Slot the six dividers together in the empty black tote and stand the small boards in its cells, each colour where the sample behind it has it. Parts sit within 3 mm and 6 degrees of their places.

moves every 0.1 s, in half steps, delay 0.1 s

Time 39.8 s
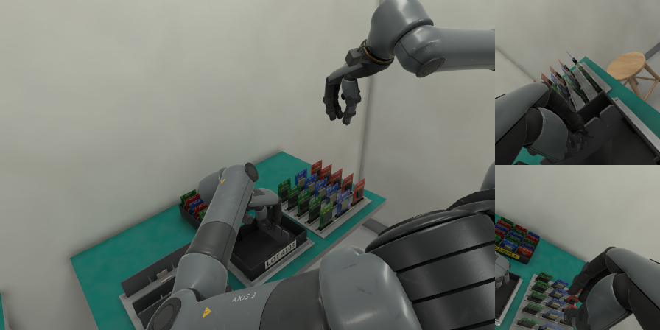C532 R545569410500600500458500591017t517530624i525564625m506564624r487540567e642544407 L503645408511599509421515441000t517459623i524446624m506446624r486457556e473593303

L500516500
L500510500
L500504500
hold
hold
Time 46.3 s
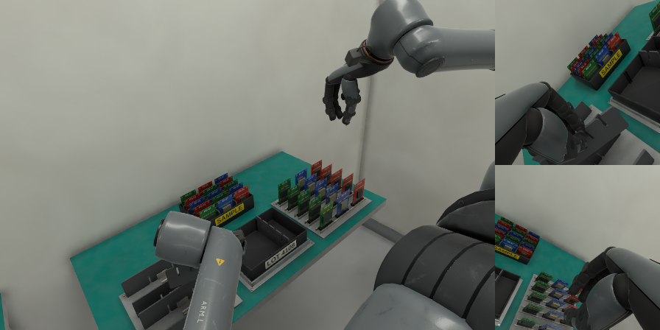C532 R545569411500600500458500591017t517530624i525564625m506564624r487540567e642544407 L460629365498600508535508407000t516460622i524446624m506447624r487459557e478587249

L530498533502536499500
L530500533503536500500
L530500533503538500500
L530498533503538500500
L530498533502536499500
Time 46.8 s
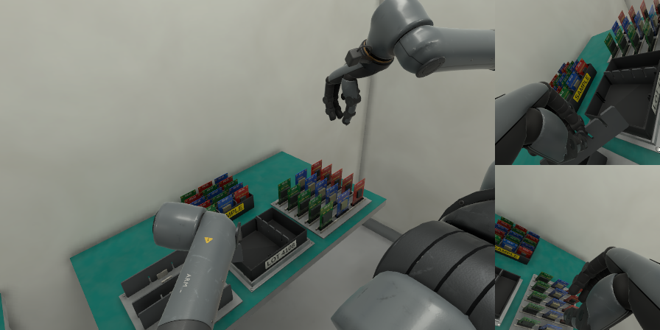C532 R545569410500600500458500591017t517530624i525564625m506564624r487540567e642544407 L469629375501599510497510401000t516460622i524446624m506447624r487458557e472582256

L531500531502536499500
L530500533502536499500
L530500533502536499500
L530500533503538500500
L530498533503538500500
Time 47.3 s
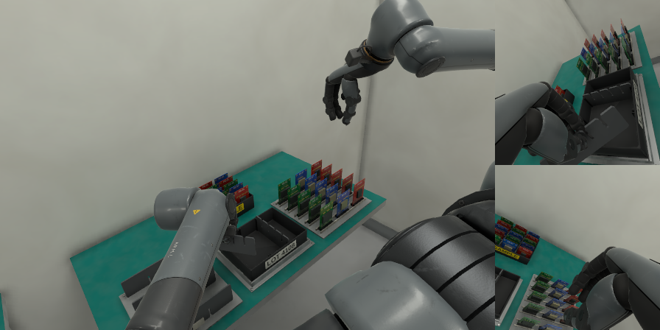C532 R545569410500600500458500591017t517530624i525564625m506564624r487540567e642544407 L477629383505599510467511406000t516460622i524446624m506447624r487458557e467581267

L530498533502536499500
L530500533502536499500
L531502531503536500500
L531502531503536500500
L528506531502536499500
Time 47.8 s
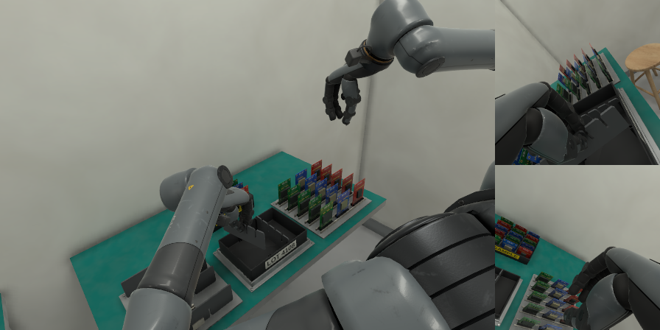C532 R545569411500600500458500591017t517530624i525564625m506564624r487540567e642544407 L486629393509599510435514425000t516460622i524446624m506447624r487458557e466584281

L524516526502530499500
L519522520502522499500
L510516510500512500500
hold
hold
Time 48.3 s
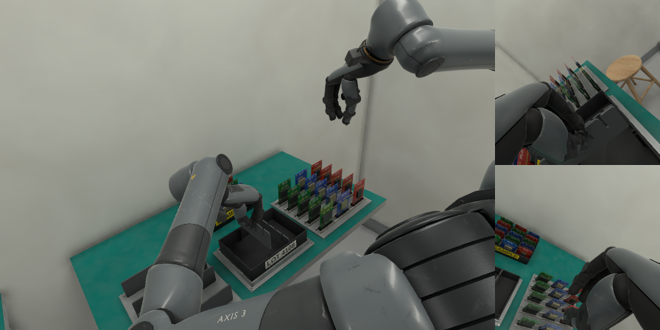C532 R545569411500600500458500591017t517530624i525564625m506564624r487540567e642544407 L491633398512599509421515441000t516460622i524446624m506447624r487458557e468588293

hold
L500500500
hold
hold
L500500500
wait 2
L502506496505502506500
L502512493509502511500
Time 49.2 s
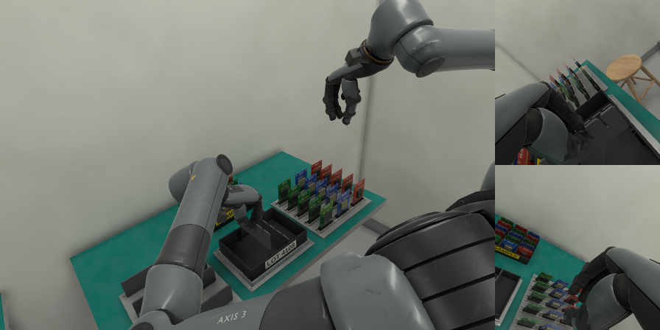C532 R545569410500600500458500591017t517530624i525564625m506564624r487540567e642544407 L491633398511599509421515440000t516460622i524446624m506447624r487458557e468588293

L502514493
L502514499
L501516502
L498514501
L500508500
